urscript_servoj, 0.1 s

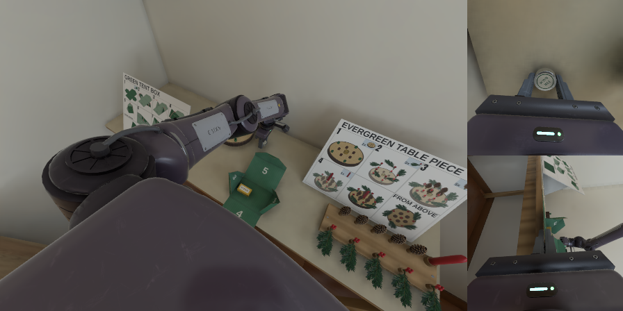R joints 0 19 -79 72 18 35 -76, 249 147 1, 41 91 0, 0 0 100, 1. L joints 72 12 -138 15 -50 40 37, 626 342 14, 0 0 -100, -98 -19 0, 42. Torso joints 818. Base. Camera 108 51 718, 42 40 -82, 69 -72 0
servoj([0.0066, 0.3402, -1.3872, 1.2626, 0.3060, 0.6066, -1.3294]) # right
rq_move(252) # right
servoj([1.2492, 0.2150, -2.4005, 0.2648, -0.8687, 0.6936, 0.6480]) # left
rq_move(157) # left
set_torso([0.818])
set_base([0.000, 0.000, 0.0000])

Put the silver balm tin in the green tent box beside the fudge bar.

servoj([0.0062, 0.3395, -1.3873, 1.2616, 0.3065, 0.6083, -1.3298]) # right
rq_move(255) # right
servoj([1.3277, 0.3002, -2.2141, 0.4010, -1.0040, 0.5240, 0.5286]) # left
rq_move(166) # left
set_base([0.000, 0.000, -0.0001])
